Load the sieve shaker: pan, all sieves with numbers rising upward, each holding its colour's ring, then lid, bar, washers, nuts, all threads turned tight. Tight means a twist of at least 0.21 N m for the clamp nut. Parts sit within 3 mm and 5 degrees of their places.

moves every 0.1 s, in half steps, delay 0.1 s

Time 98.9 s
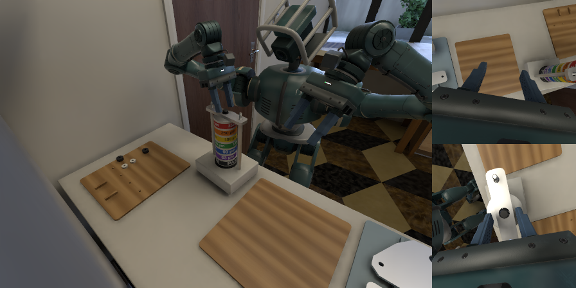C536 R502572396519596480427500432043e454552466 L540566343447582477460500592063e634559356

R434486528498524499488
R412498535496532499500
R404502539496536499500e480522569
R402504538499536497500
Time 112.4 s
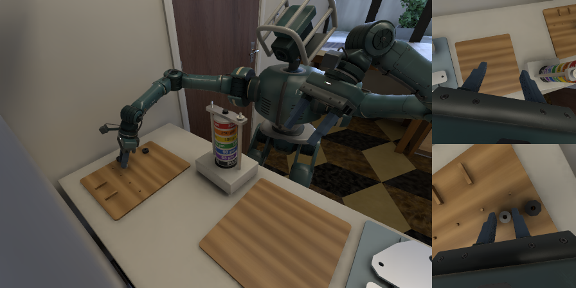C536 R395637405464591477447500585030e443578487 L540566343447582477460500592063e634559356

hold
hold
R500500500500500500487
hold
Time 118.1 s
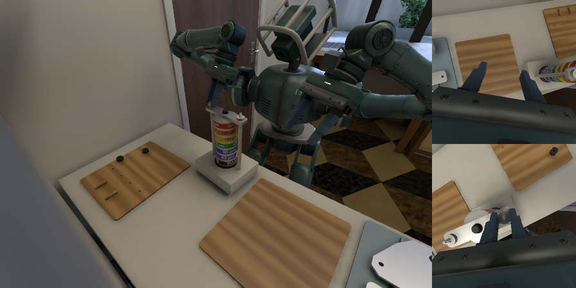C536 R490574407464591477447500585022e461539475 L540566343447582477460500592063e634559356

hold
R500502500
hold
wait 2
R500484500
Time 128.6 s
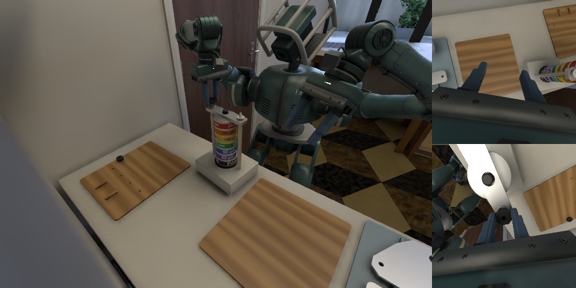C536 R491572408499600501411499455027e468532478 L540566343447582477460500592063e634559356

R501506498500610500500e498500499
R501506498500610500500e500500500
R501506498500610500500e500500500
R501506498500612500500e500500500
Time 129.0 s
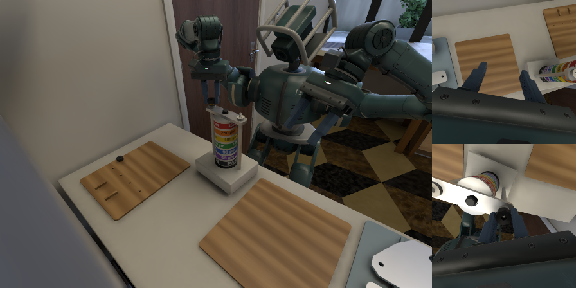C536 R491573408499600501406499533027e468532478 L540566343447582477460500592063e634559356

R501506498500612500500e498500499
R501506498500610500500e498502499
R501506498500610500500e500500500
R501506498500610500500e500502500
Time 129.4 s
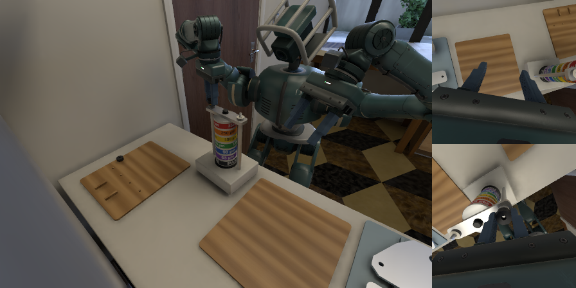C536 R491573408499600501460499592027e468532478 L540566343447582477460500592063e634559356

R501506498500610500500e496504499
R500506500500612500500e498500499
R500506500500612500500e499498502
R500506500500602500500
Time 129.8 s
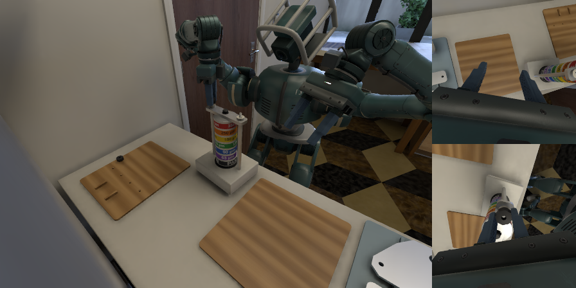C536 R491573408499600500540500591027e468532478 L540565343447582477460500592063e634559356

R500506500500564500500
R500506500500526500500
hold
hold
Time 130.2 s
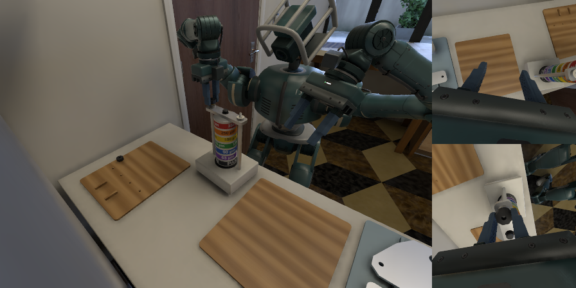C536 R491573408499600500572500569027e469530479 L540566343447582477460500592063e634559356

R500506500500500500510
R500506500500500500509
hold
hold
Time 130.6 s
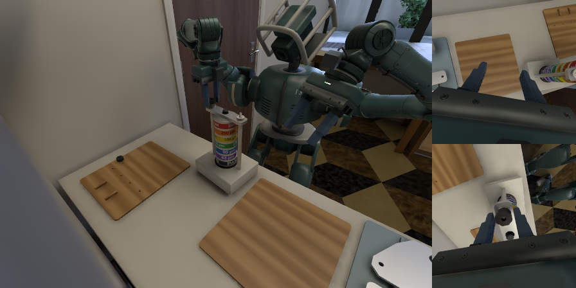C536 R491573408499600501572500569036e469530479 L540566343447582477460499592063e634559356

R500498500500492500500
R500500500500456500500
R500500500500418500500
R500500500500400500500
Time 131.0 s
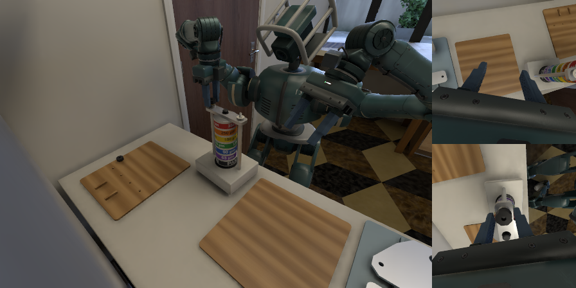C536 R491573408499600500555500584036e468531478 L540566343447582477460500592063e634559356

R500500500500396500500
R500500500500396500500e483522489
R500502500500396500500
R500500500500396500500
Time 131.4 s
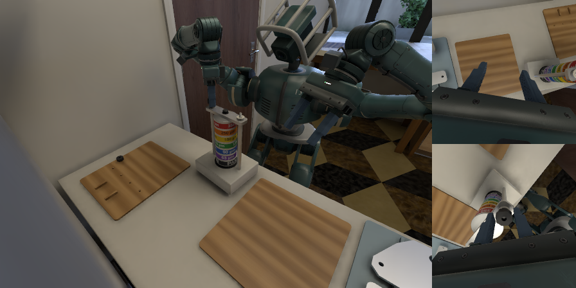C536 R491573408499600500481499598036e463537475 L540566343447582477460500592063e634559356

R500500500500396500500
R498500499500394500500e485520488
R500502500500394500500
R500500500500396500500e491516490
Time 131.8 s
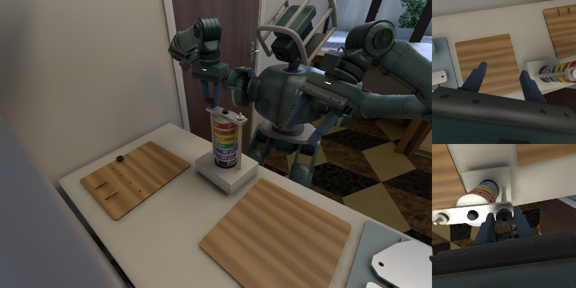C536 R491573408499600500417499555036e459542472 L540565343447582477460500592063e633559356

R500500500500396500500e497506497
R500500500500396500500e498502499
R500500500500396500500e500500500
R500502500500394500500e498502499
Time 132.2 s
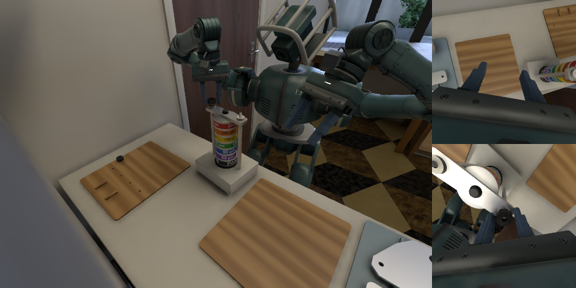C536 R491573408499600500402499481036e458544471 L540565343447582477460500592063e634559356

R500500500500394500500e500500500
R500500500500396500500e498502499
R500500500500396500500e500500500
R500500500500396500500e501498503
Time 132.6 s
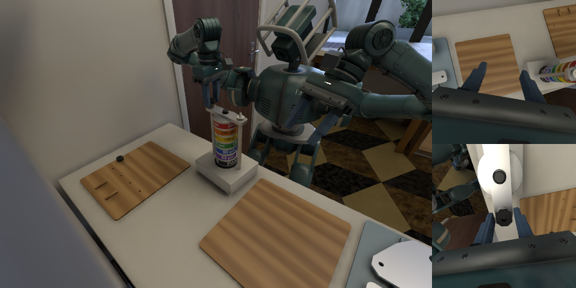C536 R491573408499600500444500417036e458544471 L540566343447582477460500592063e634559356

R500500500500396500500e502500501
R500500500500394500500e500500500
R500500500500394500500e499502497
R500500500500394500500e500500500
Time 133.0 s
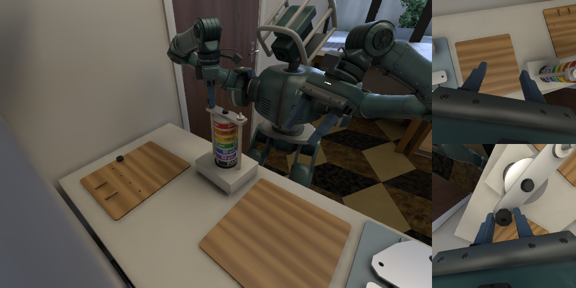C536 R491573408499600500520500402036e458544471 L540565343447582477460500592063e633559356

R500500500500396500500e500502500
R500500500500396500500e502496501
R500500500502396501500e499502497
R500500500500394500500
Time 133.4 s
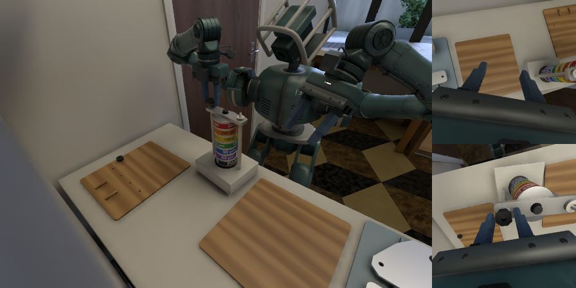C536 R491573408499600500583501444036e458544471 L540565343447582477460500592063e633559356

R500502500500402500500e490518488
R500500500500438500500
R500500500
hold
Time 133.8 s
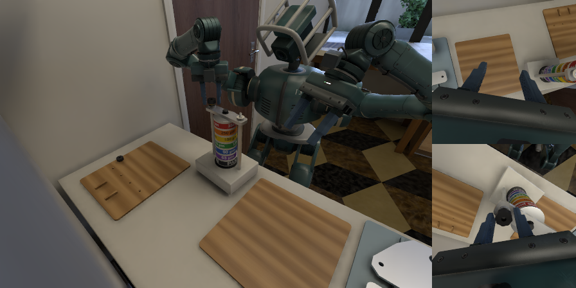C536 R491573408500600500600500498036e457546469 L540565343447582477460500592063e634559356

R500500500500500500480
hold
hold
hold
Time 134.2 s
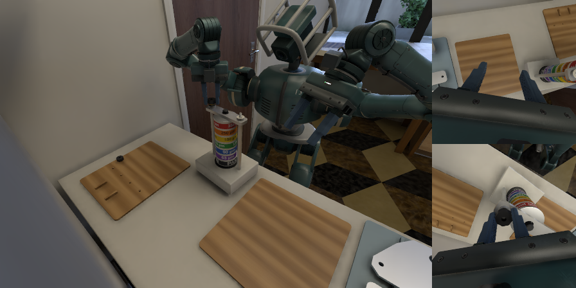C536 R491573408500600500600500498027e457547469 L540566343447582477460500592063e634559356

R500500500500508500500
R500500500500544500500
R500500500500582500500e510482512
R500500500500600500500
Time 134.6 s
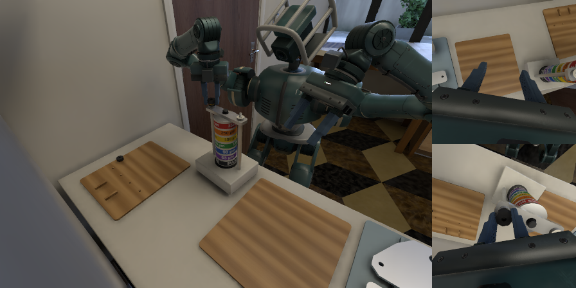C536 R491573408499600500597501476027e457546469 L540566343447582477460500592063e634559356

R500500500500606500500e513478516
R500500500500606500500
R502500501500604500500e516476515
R502500501500604500500
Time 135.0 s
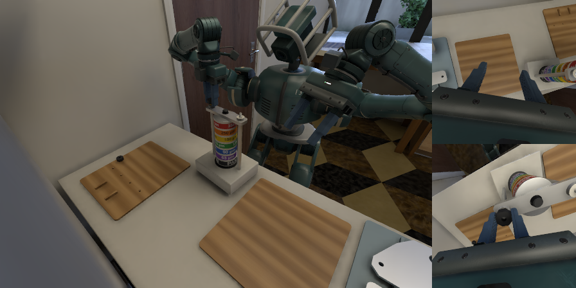C536 R491573408499600500552501415027e460542473 L540566343447582477460500592063e633559356

R502500501500604500500e518476515
R503500499500604500500
R503500499500604500500e520476514
R503500499500606500500
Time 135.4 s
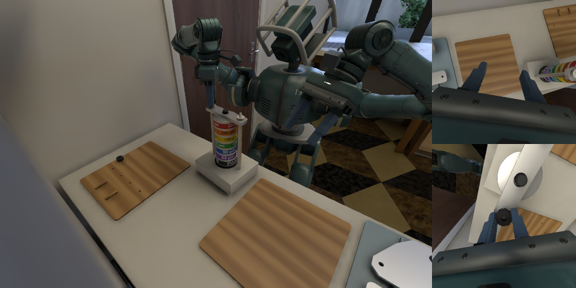C536 R491574408499600500477500403027e463537476 L540566343447582477460500592063e633559356

R503500499500604500500
R503500499498604499500
R503500499500606500500e509492505
R501500498500606500500e500498500
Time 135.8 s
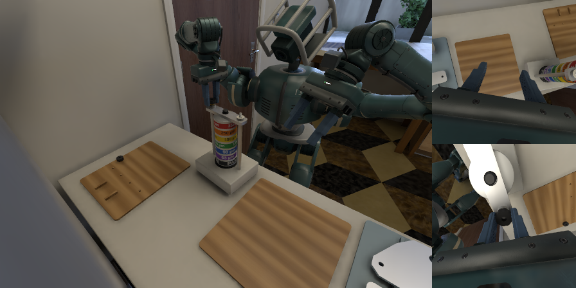C536 R491574408499600500415499448027e467532478 L540566343447582477460500592063e633559356

R501500498498604499500e498502499
R501500498500604500500e500500500
R501500498500604500500e498502499
R501500498500604500500e498502499
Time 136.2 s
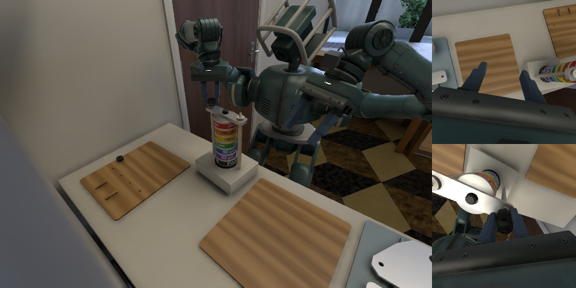C536 R491574408499600501403499523027e468532478 L540566343447582477460500592063e634559356

R501500498500606500500e498502499
R501500498500606500500e498500499
R501500498500604500500e498500499
R501500498500604500500e504498501
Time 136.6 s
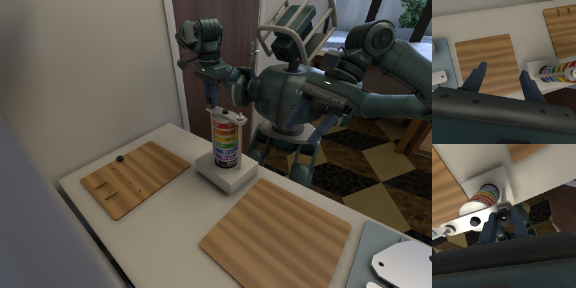C536 R491574408499600501448499585027e467532478 L540565343447582477460500592063e634559356

R501500498500604500500e502500501
R501500498500606500500e496504499
R500500500500606500500e500500500
R500500500500606500500
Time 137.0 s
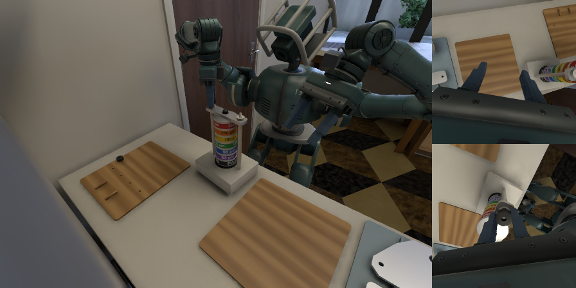C536 R491574408499600501524500597027e467532478 L540566343447582477460500592063e634559356

R500500500500596500500
R500500500500560500500
R500500500500522500500
hold
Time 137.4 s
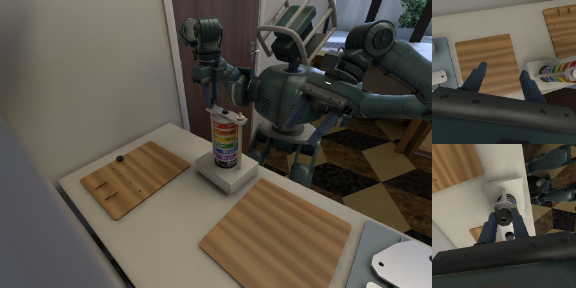C536 R491574408499600500572500570027e470530479 L540566343447582477460500592063e633559356

hold
R500500500500500500510
R500500500500500500509
hold
hold
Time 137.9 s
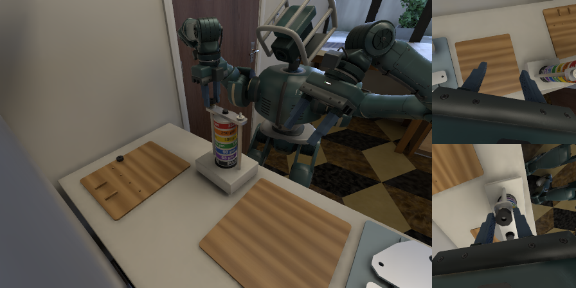C536 R491574408499600500572500569036e470529479 L540566343447582477460500592063e633559356

R500500500500494500500
R500500500500456500500
R500500500500416500500
R500500500500400500500
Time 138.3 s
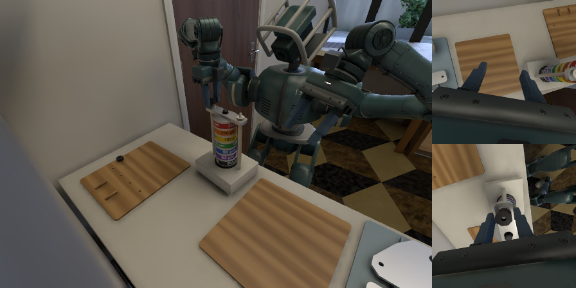C536 R491574408499600500562500578036e469530479 L540566343447582477460500592063e633559356

R500500500500396500500e479520488
R500500500500396500500
R500500500500396500500
R500502500500394500500
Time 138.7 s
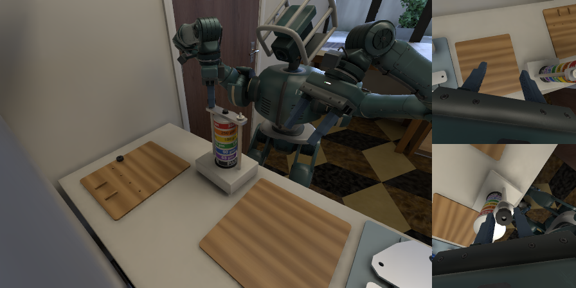C536 R491574408499600500490500600036e464535476 L540565343447582477460500592063e634559356

R498500499500394500500e485522488
R500500500500396500500
R500500500500396500500
R500500500500396500500
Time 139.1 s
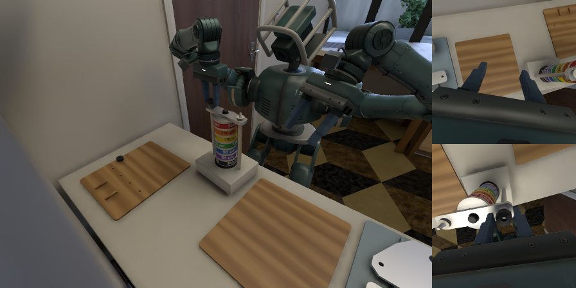C536 R491574408499600500422499563036e460541473 L540566343447582477460500592063e633559356

R500500500500396500500e487518489
R500500500500396500500e496504499
R500500500500396500500e498502499
R500500500500394500500e502500501
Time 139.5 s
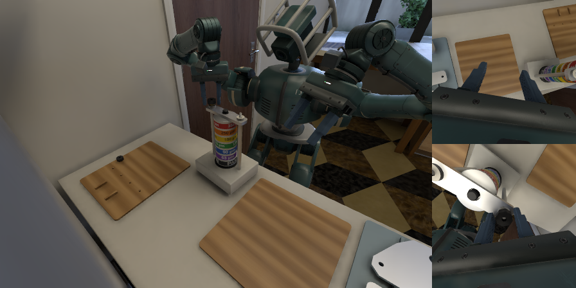C536 R491574408499600500400499490036e458544471 L540565343447582477460500592063e634559356

R500500500500394500500e500500500
R500500500500396500500e501498503
R500500500500396500500e500500500
R500500500500396500500e500500500
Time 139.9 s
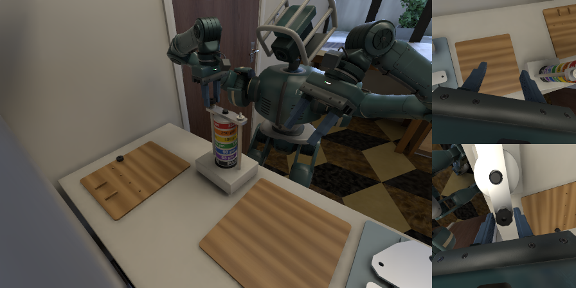C536 R491574408499600500437500422036e458544471 L540566343447582477460500592063e633559356

R500500500500396500500e498502499
R500500500500394500500e500500500
R500500500500394500500e499502497
R500500500500396500500e500500500
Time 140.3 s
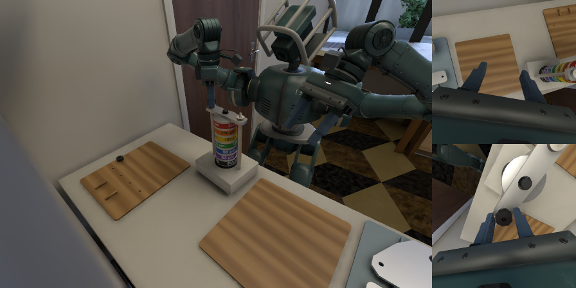C536 R491574408499600500510500401036e458544471 L540566343447582477460500592063e633559356

R500502500500396500500e501496503
R500500500500396500500e500500500
R500500500500394500500e501500498
R500500500500396500500e501502498
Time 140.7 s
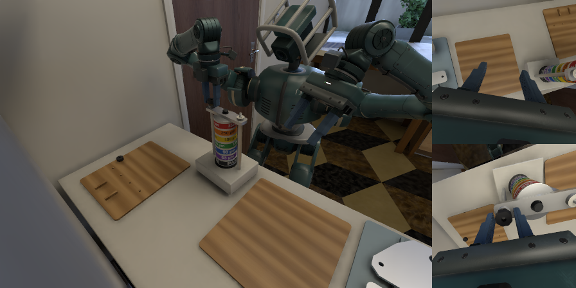C536 R491574408499600500577500437036e458544471 L540566343447582477460500592063e634559356

R500500500500404500500
R500500500500440500500
R500500500500478500500
hold
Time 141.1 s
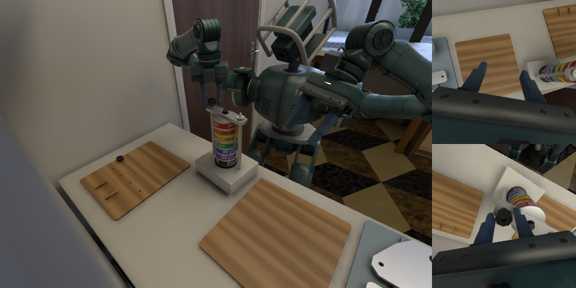C536 R491574408500600500600500496036e457546470 L540566343447582477460500592063e633559356

R500500500502500501480
hold
R500500500500500500500
hold
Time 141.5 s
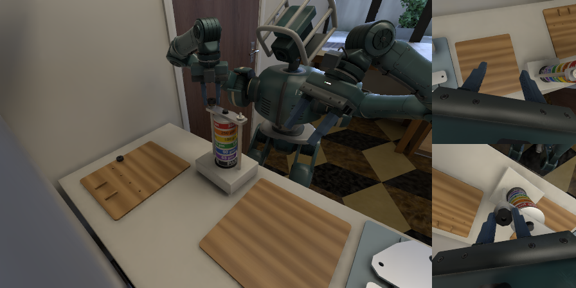C536 R491574408499600501600501498028e457546469 L540566343447582477460500592063e633559356

R500500500500508500500
R500500500500544500500e507486511
R500500500500582500500
R500500500500600500500
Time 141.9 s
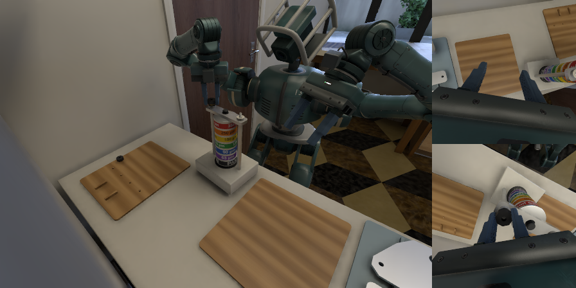C536 R491574408500600501599501484027e458545470 L540566343447582477460500592063e633559356

R500500500500604500500e513478516
R502500501500606500500
R502500501500606500500e517476517
R502500501500604500500
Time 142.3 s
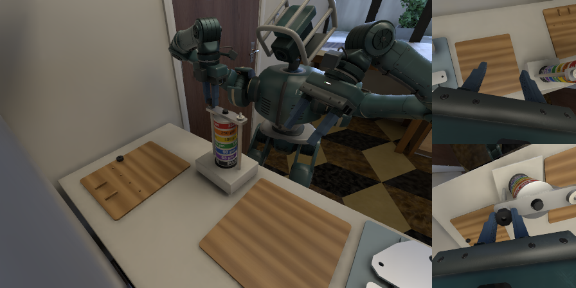C536 R491574408500600501560501420027e460540473 L540566343447582477460500592063e633559356

R502500501500604500500e518476513
R503500499500604500500
R503500499500604500500e523474513
R503500499500604500500
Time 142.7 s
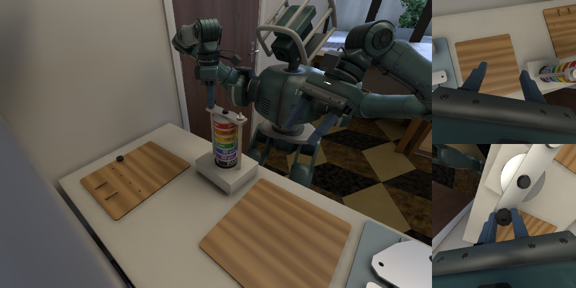C536 R491574408500600500486500401027e464535476 L540565343447582477460500592063e633559356

R503500499500604500500e512486507
R503500499500604500500
R503500499500606500500e502498501
R501500498500604500500e493508495
